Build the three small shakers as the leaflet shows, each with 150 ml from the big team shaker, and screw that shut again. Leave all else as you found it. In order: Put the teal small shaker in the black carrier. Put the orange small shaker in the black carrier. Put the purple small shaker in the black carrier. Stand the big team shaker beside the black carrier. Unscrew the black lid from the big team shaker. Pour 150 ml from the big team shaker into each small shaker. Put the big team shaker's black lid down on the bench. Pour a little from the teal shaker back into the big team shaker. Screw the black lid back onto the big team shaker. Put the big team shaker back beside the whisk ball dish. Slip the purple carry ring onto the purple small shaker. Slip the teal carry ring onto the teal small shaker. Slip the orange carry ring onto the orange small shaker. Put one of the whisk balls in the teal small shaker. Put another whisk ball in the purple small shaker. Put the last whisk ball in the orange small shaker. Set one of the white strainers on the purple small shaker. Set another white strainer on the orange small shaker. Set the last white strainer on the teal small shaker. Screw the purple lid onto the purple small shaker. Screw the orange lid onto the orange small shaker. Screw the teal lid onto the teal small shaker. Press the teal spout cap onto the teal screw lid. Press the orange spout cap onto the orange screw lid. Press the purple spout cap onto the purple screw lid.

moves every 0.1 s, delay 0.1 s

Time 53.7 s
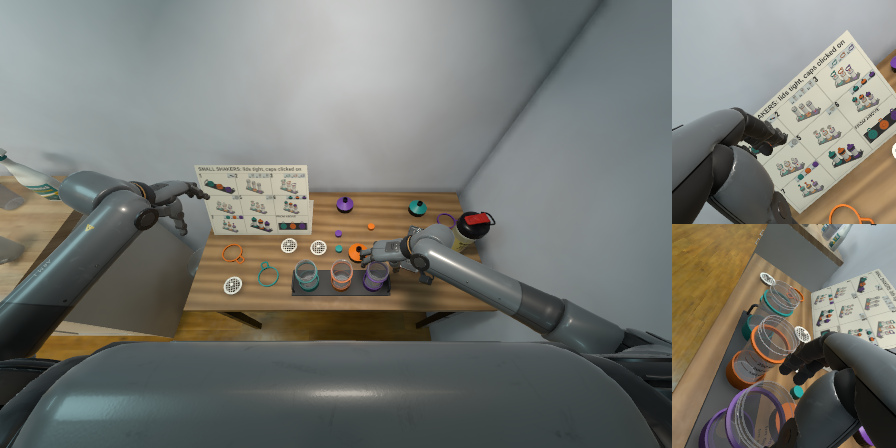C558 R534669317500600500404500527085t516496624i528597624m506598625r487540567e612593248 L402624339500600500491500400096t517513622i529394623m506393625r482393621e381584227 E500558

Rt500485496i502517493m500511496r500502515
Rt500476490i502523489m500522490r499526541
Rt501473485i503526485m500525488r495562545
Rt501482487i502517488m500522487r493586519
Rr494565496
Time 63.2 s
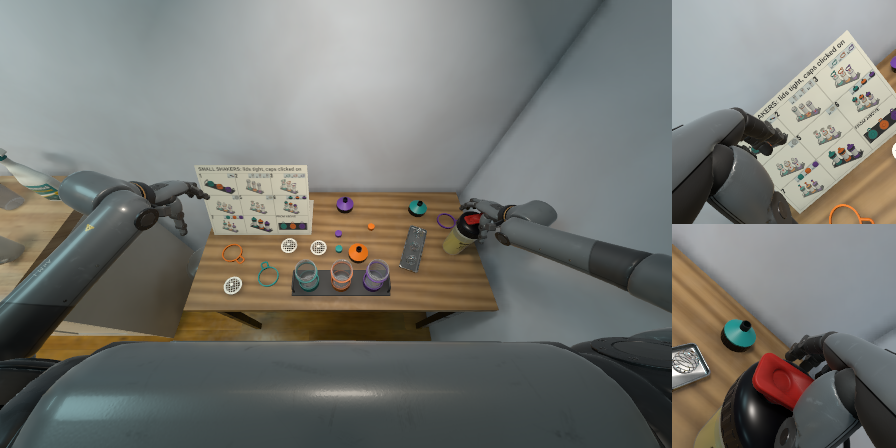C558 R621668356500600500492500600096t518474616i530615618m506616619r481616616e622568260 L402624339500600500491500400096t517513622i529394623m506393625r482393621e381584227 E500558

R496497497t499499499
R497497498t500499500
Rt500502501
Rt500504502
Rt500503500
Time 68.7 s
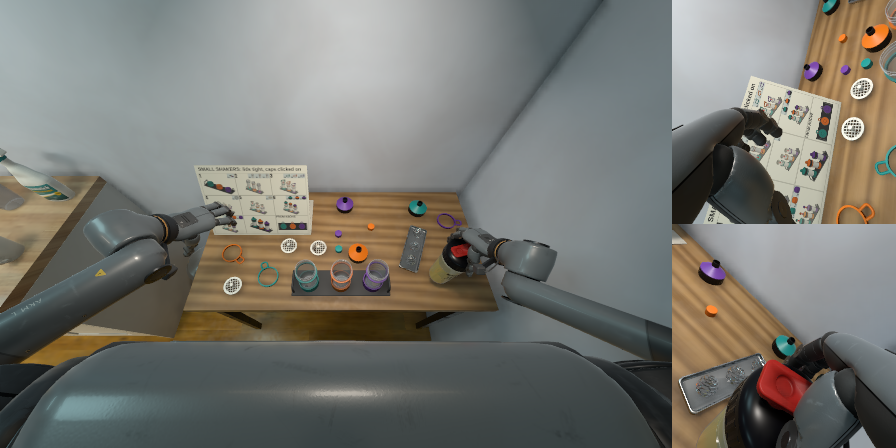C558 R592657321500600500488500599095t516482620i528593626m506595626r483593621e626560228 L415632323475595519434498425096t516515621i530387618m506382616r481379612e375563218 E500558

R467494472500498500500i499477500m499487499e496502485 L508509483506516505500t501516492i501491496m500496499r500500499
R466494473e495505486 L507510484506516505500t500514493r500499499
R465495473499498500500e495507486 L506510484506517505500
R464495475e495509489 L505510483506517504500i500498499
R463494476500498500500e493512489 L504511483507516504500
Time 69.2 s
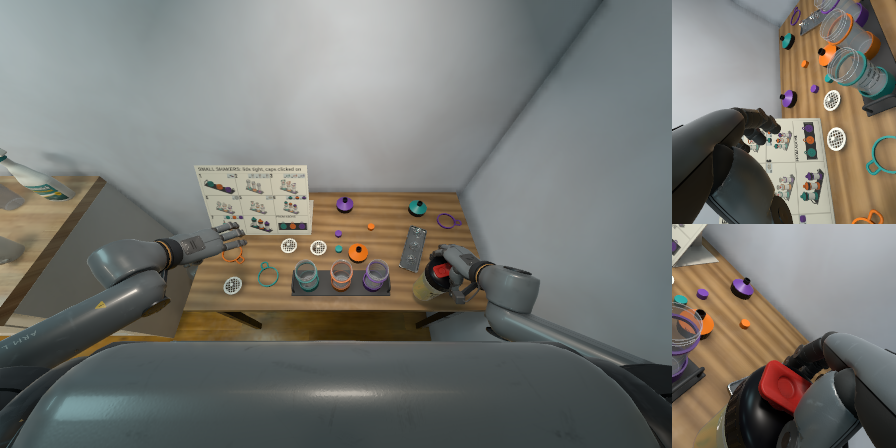C558 R574655305500600500484500599095t516482620i528593626m506594626r483593621e624562218 L419637315474589538414497449096t517526616i531380615m506379616r481379612e375557212 E500558

R462494478e492516488 L503511483507516503500
R461496479499498501500e491519491 L503511483507516503500
R460498481e489524494 L503511483508517502500
R460500482500498500500t502525506i499478500m499488499e486528494 L502512483508517502500
R460502483i499478500m499488499e483531494 L501512483508516502500
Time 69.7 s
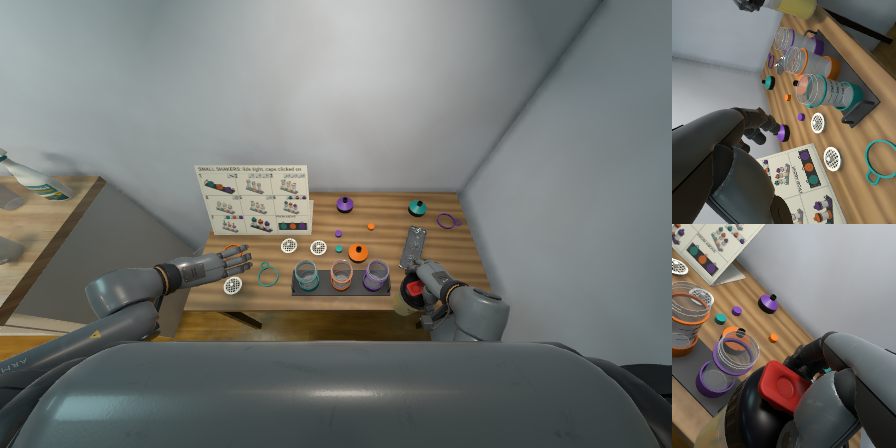C558 R553653294500600500482500598095t516482620i528593626m506594626r483593621e619573212 L422642306484580557403496478096t517526616i531379614m506379615r481379612e375548211 E500558

R459503485499498501500i499478500m499488499e480532495 L500512483508516501500
R458504487499498501500i499478500m499488499e477533497 L499512482507516500500
R458504488i499478500m499488499e475533498 L499513483508517500500
R458504490500499500500i499478500m499488499e473532500 L499513483508517499500
R458504491500498500500i499477500m499488499 L498513483508516499500
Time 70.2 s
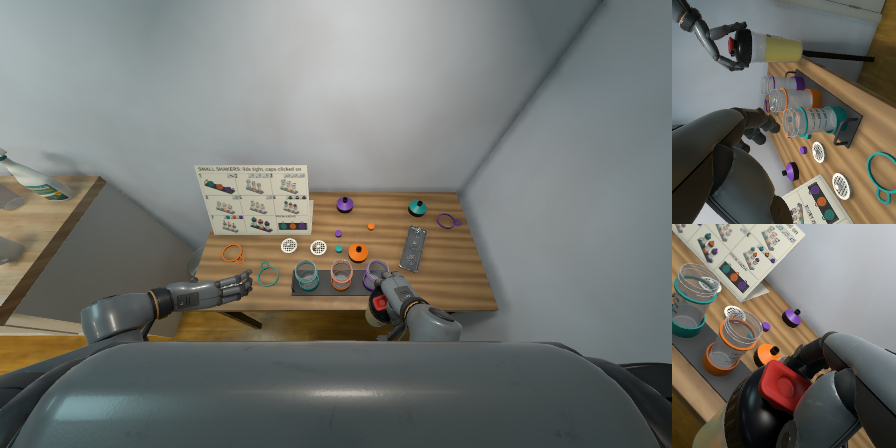C558 R529656285500600500479500598095t516482620i528593626m506594626r483593621e604595209 L423649297505569573401495512096t517526616i531380614m506379615r481379612e374544217 E500558

R457503492t501525506i499477500m499487499 L497514483508516499500
R457503493499498501500i499478500m499487499 L496514484508517498500
R457503495i499477500m499488499 L496514484507517497500
R457503497500498501500i499477500m499488499 L496514484507516497500
R456503499i499477500m498488499e466521511 L495514484507516497500
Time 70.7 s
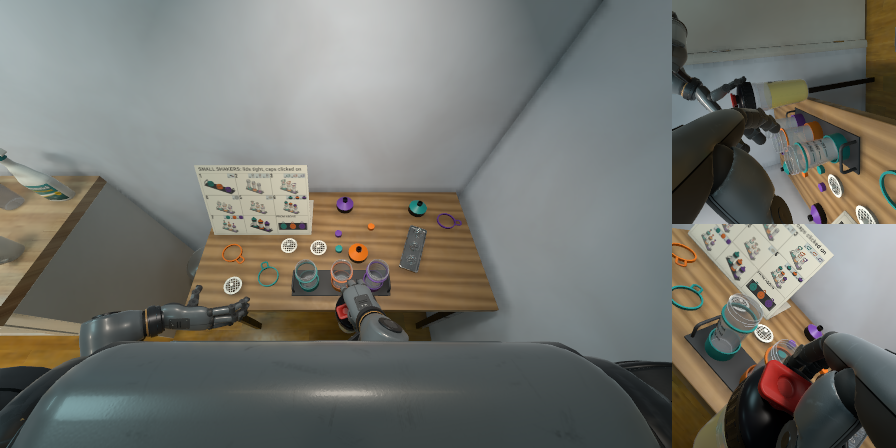C558 R505659282500600500476500597095t516482620i528593626m506594626r483593621e586609211 L422657288531557576409494541096t517526616i531380614m506379615r481379612e373550222 E500558

R457503499500499500500i499477500m498487499 L495515483507517496500
R457503500500498500500i499477500m498488499 L495515483507517495500
R457503501i499477500m498488499 L494515484506517495500
R457502502499499501500i499477500m498488499 L493515484506516495500
R459502503499499501500i499477500m498488499 L493516484506516495500
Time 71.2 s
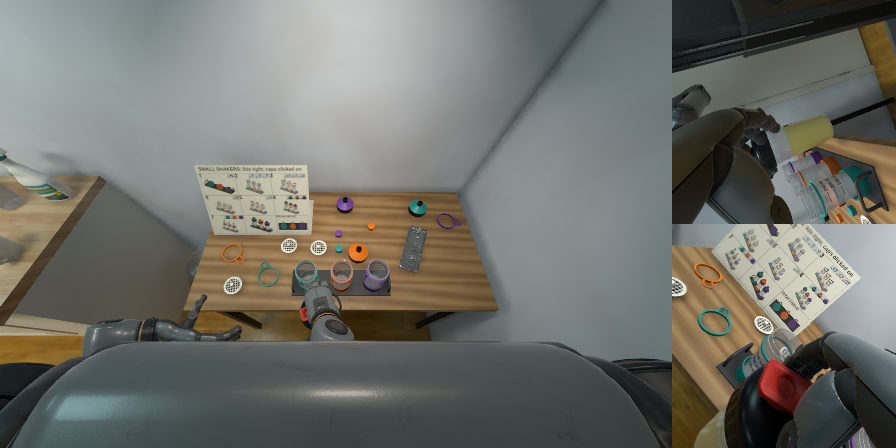C558 R484662282501600500473500596095t516482620i528593626m506594626r483593621e570617216 L420663279556544570424494565096t517526616i531380614m506379615r481379612e373560223 E500558

R467502503i499477500m498487499e473506513 L493516485505517494500
R477500503500499500500t500525506i499477500m498487499 L494516485505517494500
R488499501i499477500m498488499 L501516487505516494500
Ri499477500m498488499 L512515490504514494500
Ri499477500m498487499 L530510497502509497500
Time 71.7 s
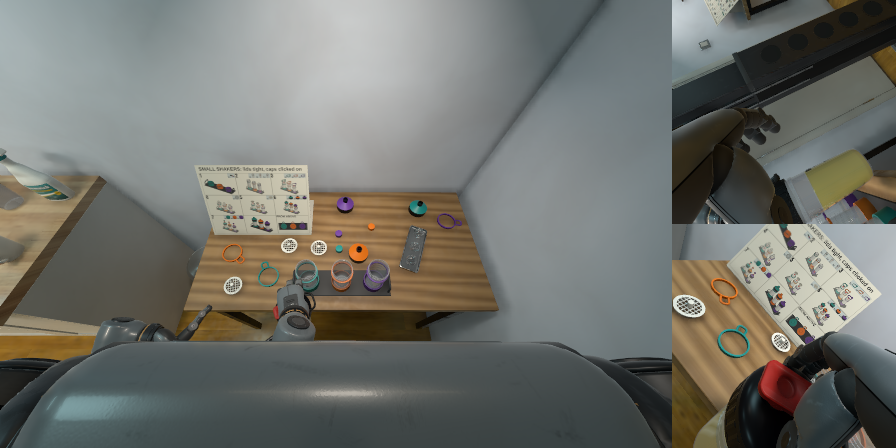C558 R468664283501600500472500596095t516482620i528593626m506594626r483593621e556619221 L419672270580529553447494584096t517526616i531380614m506379615r481379612e377575227 E500558

R502498500500500501500t501525506i499477500m498487499 L546506504
R501498500i499477500m498487499 L554505507
Ri499477500m498488499 L552505507
Ri499477500m498488499 L539508506
Ri499477500m498488499 L526511504
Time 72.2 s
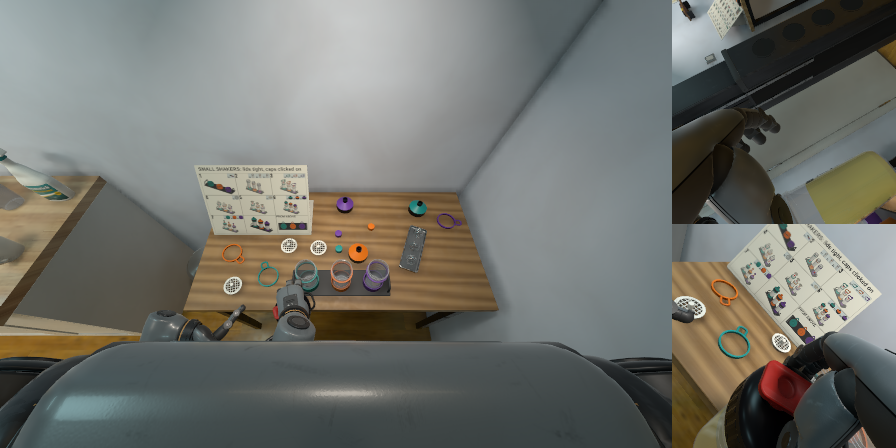C558 R468664284500600500472500596095t516482620i528593626m506594626r483593621e556619221 L441676271585526546453494588096t517526616i531380614m506379615r481379612e380583229 E500558

Ri499477500m498487499 L513507503
Ri499477500m498487499 L504502501
Ri499477500m498488499
Ri499477500m498488499
Ri499477500m498488499
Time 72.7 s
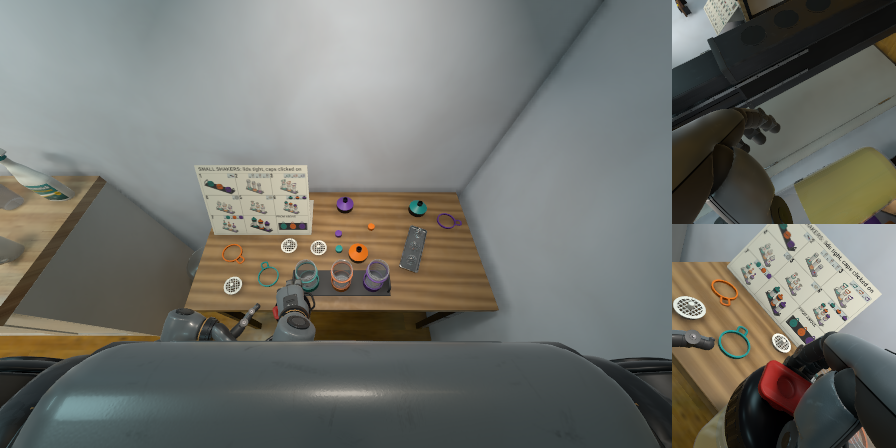C558 R468664283500600500472500596095t516482620i528593626m506594626r483593621e556619221 L449679272585526547453494588096t517526616i531380614m506379615r481379612e383587230 E500558

Ri499477500m498488499
Ri499477500m498488499 L504503501t500495502i499506504m500504504r500504503
Ri499477500m498488499 L511509505
Ri499477500m498488499 L519515509t500496501m500505503r500504503
Rt502525506i499477500m498488499 L526520513t500494502i500503501m500502500r500503502
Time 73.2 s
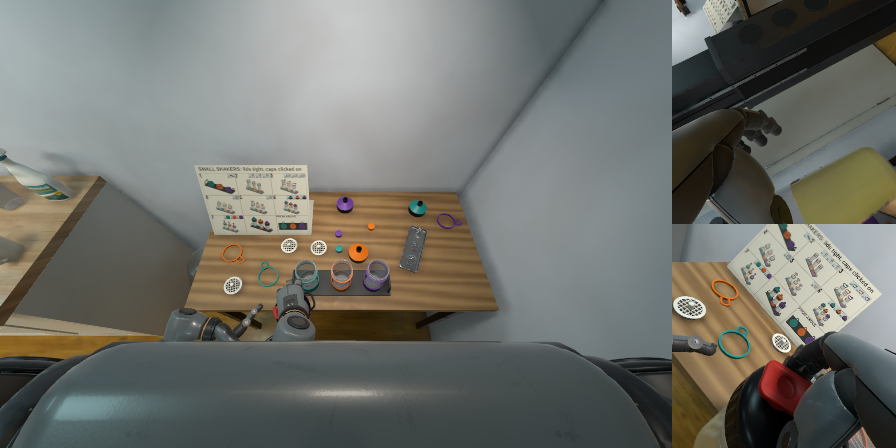C558 R468664284500600500472500596095t516482620i528593626m506594626r483593621e556619221 L451681273585526547453494588096t517523617i530384617m506381618r481382614e384589230 E500558

Ri499477500m498488499 L528521515t500500499i500501501m500502501r500501501
Ri499477500m498488499 L528518515t500501499r500501501
Ri499477500m498488499 L527514514t500502499
Ri499477500m498488499 L526511513
Ri500477500m498488499 L522508511
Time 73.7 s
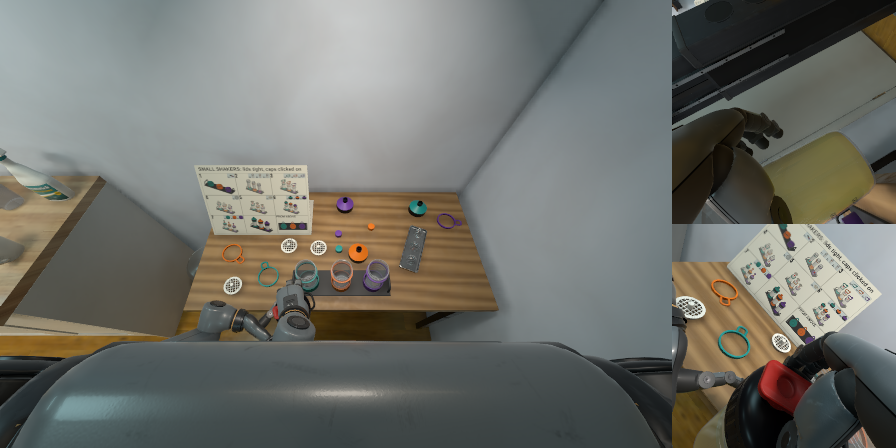C558 R468664283500600500472500596095t516482620i528593626m506594626r483593621e556619221 L465691281585526546454494588096t517521617i530386619m506385620r481384616e394601237 E500558

Ri500477500m498488499 L517504508
Ri500477500m498488499 L511502505
Ri500477500m498488499 L507501504
Ri500477500m498488499 L504500502
Rt501525506i500477500m498488499
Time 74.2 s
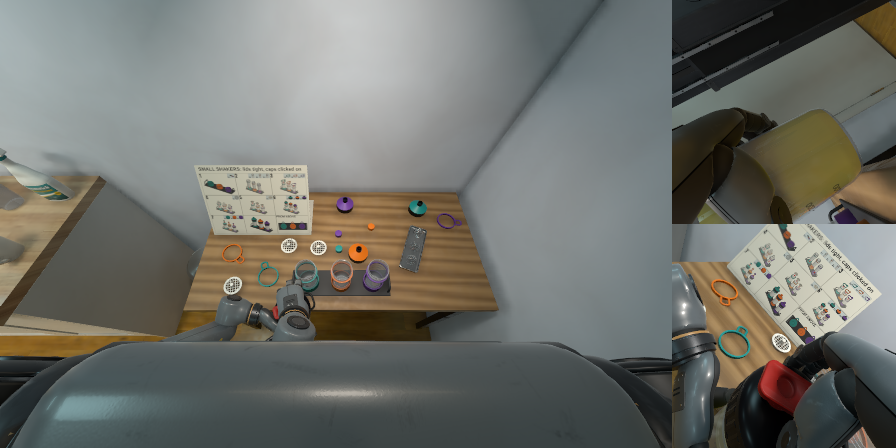C558 R468664283500600500472500596095t516482620i528593626m506594626r483593621e556619221 L474693285585526546453494588096t517521617i530386619m506385620r481385616e398606240 E500558

Ri500477500m498488499 L501500500
Ri500477500m498488499
Ri500477500m498488499
Ri500477500m498488499 Li500503502m500501501r500502501
Ri500477500m498488499 Lt500496503i499506504m500505503r501505503
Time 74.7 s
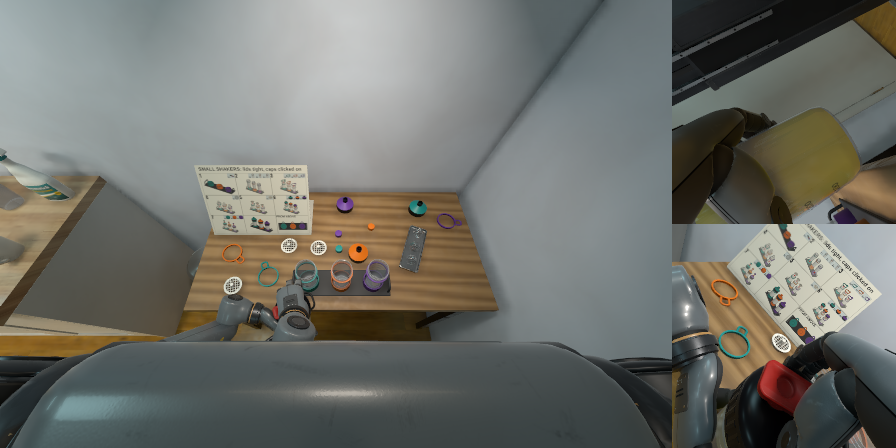C558 R468664284500600500472500596095t516482620i528593626m506594626r483593621e556619221 L474694285585526546453494588096t517521617i530386619m506385620r481385616e399606240 E500558

Ri500477500m498488499 Li499507504m500506503
Ri500477500m498488499 Lt500496503i499508504m500506503r501505503
Ri500477501m498488500 Lt500495503m500505502r501505502
Ri500477501m498488500 Lt500494502i500501500m500505501r501505502
Ri500477500m498488499 Lt500493502i500498499m500505500r500505501
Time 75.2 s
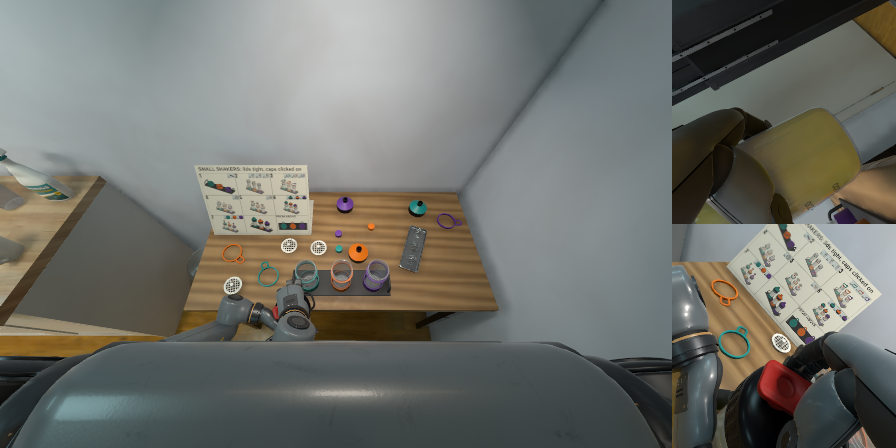C558 R468664284500600500472500596095t516482620i528593626m506594626r483593621e556619221 L474693285585526546453494588096t517517620i529395624m506392624r482391620e399606240 E500558

Ri500477500m498488499 Lm500506500r501506500
Ri500477500m498488499 Lt500499501i500497499m500506500
Ri500477500m498488499 Lt500499501m500506501r500505500
Rt500525506i500477500m498488499 Lt500494501m500506500r500505500
Ri500477500m498488499 Lt500496501m500505500r501506500
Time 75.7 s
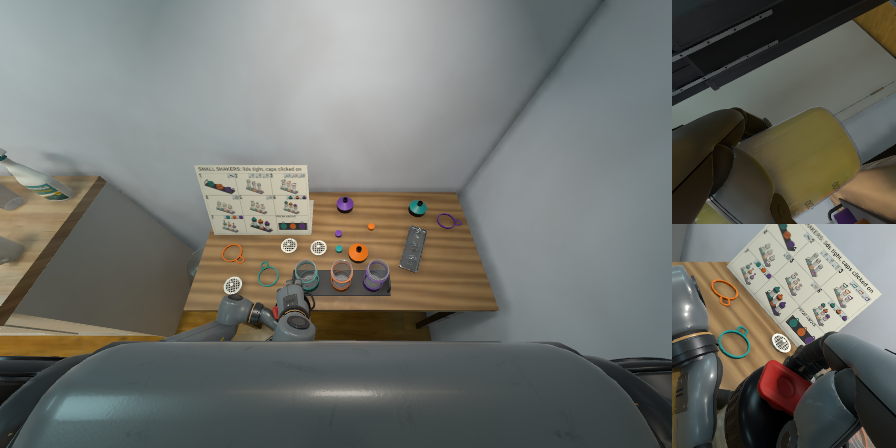C558 R468664284500600500472500596095t516482620i528593626m506594626r483593621e556619221 L474693285585526547453494588096t517511623i529392623m506401624r483400621e399606240 E500558

R500497500i500477500m498488499 Lt500503499m500505500r500501500
Ri500478500m498488499 Lm500505500
Ri500477500m498488499 Lm500505500
Rt502525506i500477500m498488499 Lm500505500
Ri500477500m498488499 Lm500505500
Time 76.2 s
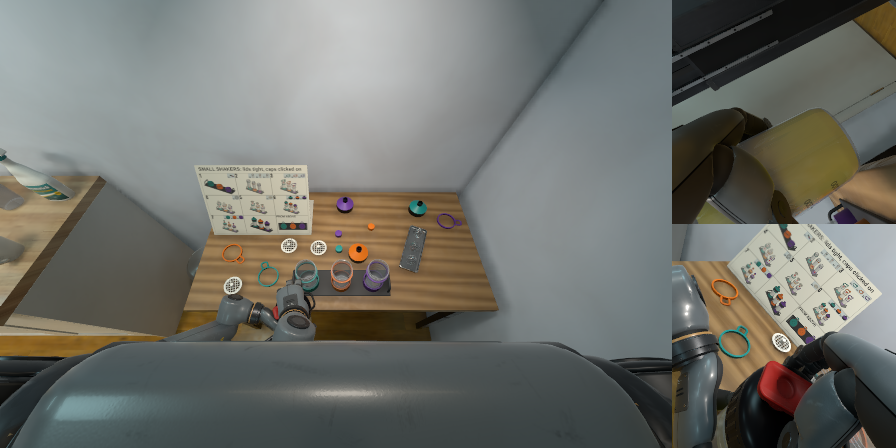C558 R468664284500600500472500596095t515482620i528593626m506594626r483593621e556619221 L474693285585526546454494588096t517513622i529392622m506409624r483403621e399606240 E500558

Ri500477500m498488499 Lm500505500
Ri500477500m498488499 Lm500505500
Ri500477500m497488499 Lm500505500
Ri500477500m497488499 Lm500505500
Ri500477500m497488499 Lm500505500
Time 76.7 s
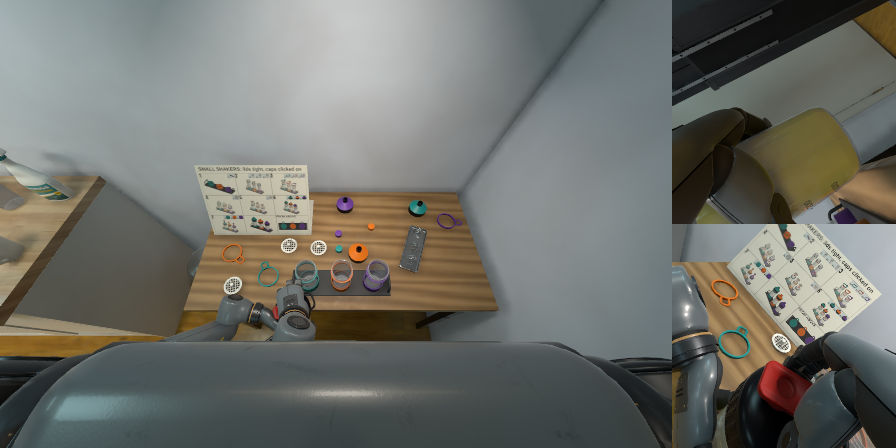C558 R468664284500600500471500596095t515482620i528593626m506594626r483593621e556619221 L474693285585526546453494588092t517513622i529392622m506417624r483402621e399606240 E500558

Rt502525506i500477500m497488499 Lm500505500
Ri500477500m497488499 Lm500505500
Ri500477500m497488499 Lt500489503i500507502m500502499r500502500
Ri500477500m497488499 Lt500471505i499516504m500506498r500504501
Ri500477500m497488499 Lt501456503i498524505m500511497r500507501
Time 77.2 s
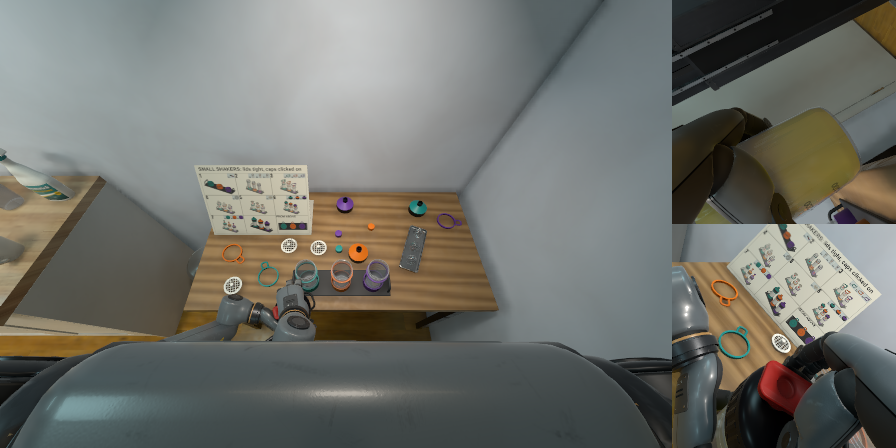C558 R468664284500600500471500596095t516482620i528593626m506594626r483593621e556619221 L474693285585526546453494588087t517512622i529393623m506422625r483403621e399606240 E500558

Ri500477500m497488499 Lt501462500i499520503m500515496r500507501
Ri500477500m497488499 Lt501461499i498523503m500522495r500507500
Rt503526506i500477500m497488499 Lt500464498m500522494r500506500
Ri500477500m497488499 Li499521502r500506500
Ri500477500m497488499 Li499521502r500506500
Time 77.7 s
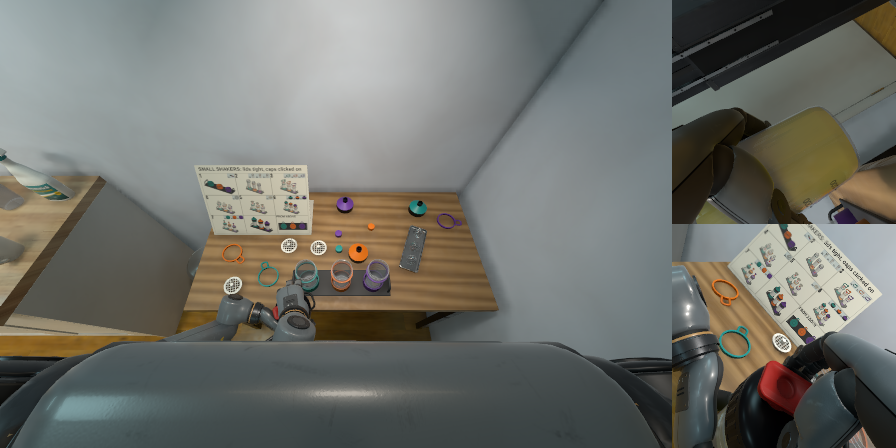C558 R468664283500600500471500596095t515482620i528593626m506594626r483593621e556619221 L474693285585526546454494588066t518496625i528404626m506423625r484411621e399606241 E500558

R500498500500498500500i500477500m497488499 Li499521502r500506500
R500498500500494500500i500477500m497488499
R500498499500491500500i500477500m497488499 Lt499464498i499520502r500506500
R500498499500489500500i500477500m497488499
R499498499500486500500i500476501m497488500
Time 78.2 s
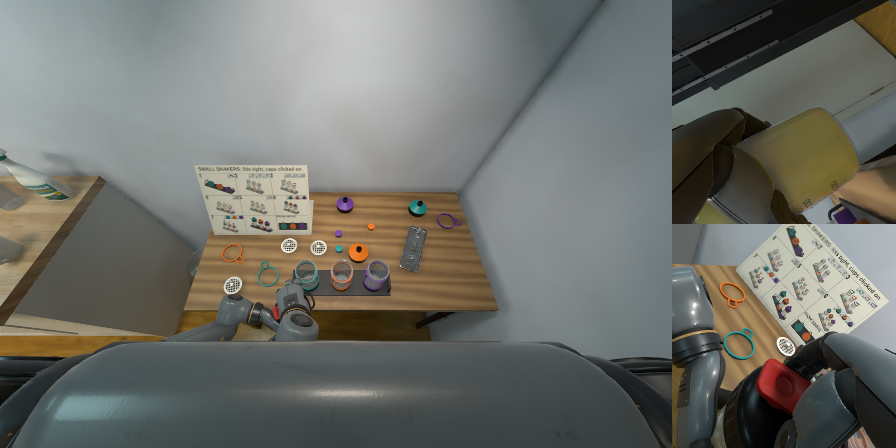C558 R468664283500600500464500593095t520482620i528593626m506594626r483593621e558620222 L474694285584526547453494588065t518496625i528406626m506424625r484415621e399606240 E500558

R499498498500482501500t496525506i500476501m498489500 Li499519502r500504500
R499498497499475501500t493525505i500476500m498489499 Li500519502r500504500
R499497498499468500500t491526505i500476500m498490499e526500532 Li500519502r500504500
R499497498499464500500t490526505i500476500m498490499 Lt498463499i500520502
R500498499499461501500t489525505i500476500m498489499 Li500520502r500502500
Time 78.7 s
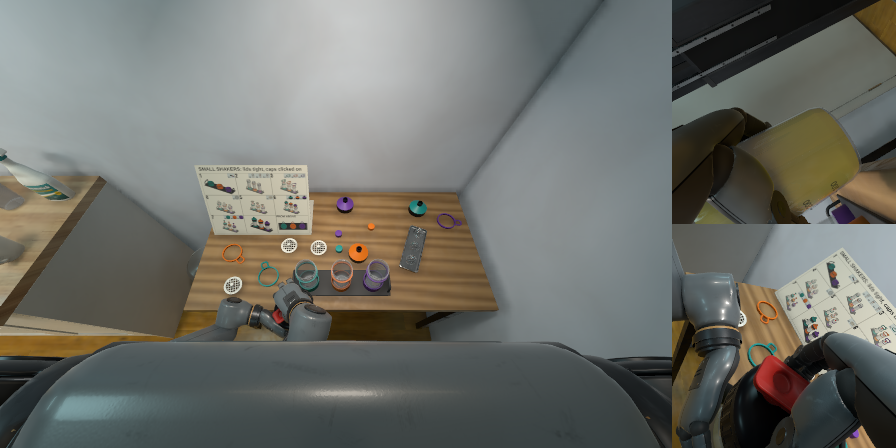C558 R468664283501600501434500575094t525483620i528594626m506593626r483593621e567620231 L474694285583526550450494587065t518497625i528406626m506425625r484418621e399606239 E500558

R500498499499460501500t492525505i500476500m498488499e526491557 Li500520502r499501501
R501497500499461500500i500476501m498487500 Li500520502m500519494r499501501
R501497500499462500500t498525505i500476500m498486499 Li500520502r499502500
R501498500499463500500i500476501m498486500 Li500519502r499503500
R501498500499463499500i500476500m498486499 Li500519502r499503500
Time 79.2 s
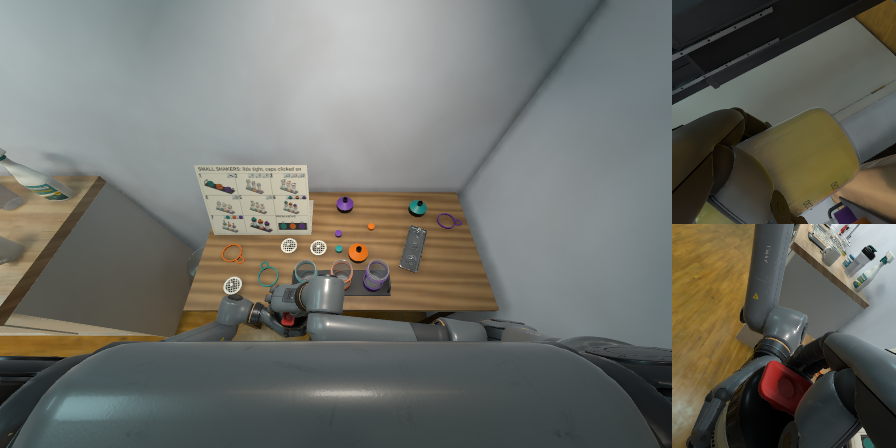C558 R468663281499600501401499513095t514483620i528594626m506595626r483593621e579614259 L474693286584526547453494588067t517498625i528405626m506424625r484417621e399606240 E500558

R501497500499463499500i500476500m498486499 Li500519502r499503500
R501497501499463499500t500525505i500476500m498486499 Li500519502r499503500
R501497502500464499500i500476501m498486500 Li500519502r499503500
R501497502500464499500t501525506i500476501m498486500 Li500519502r499503500
R501497501500463499500i500476500m498486499 Li500519502r499502501
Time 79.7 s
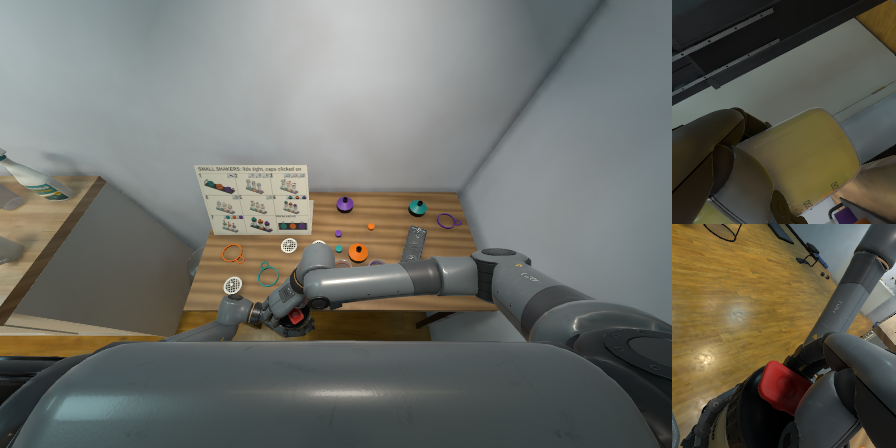C558 R468663280499600500416499446094t514484620i528594626m506595626r483593621e575600287 L474693286585526547453495588067t517498625i528405626m506424625r484418621e399606240 E500558

R501497501500463498500i500475500m498486499 Lt498462499i500519502r499502501
R501497502501463498500t501525506i500477500m498487499 Li500519502r499503500
R502497503501463499500i500478500m498488499 Li501519502m500518494r499503500
R502498503501463499500i500478500m498488499 Li501519502r499503500
R501497503501464499500i500477500m498488499 Li501519502r499502500
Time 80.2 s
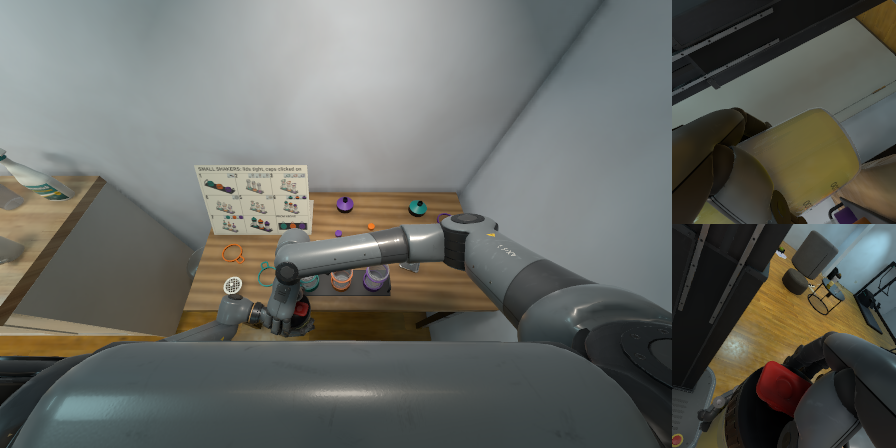C558 R470663280499600499471499404096t515482620i528593626m506594626r483593621e559592299 L474693286585526547453495588067t517499625i528406626m506424625r484418621e399606241 E500558

R501497503501464499500i500477500m498488499 Li501519502r499503500
R500497503502466499500t501525506i500477500m498487499 Li501519502r499502500
R500497503502470499500i500477500m498488499 Lt499463499i501519502r499502501
R500497503502480499500i500477500m498487499 Li501519502r498502501
Ri500477501m498487500 Li501518502r498503500
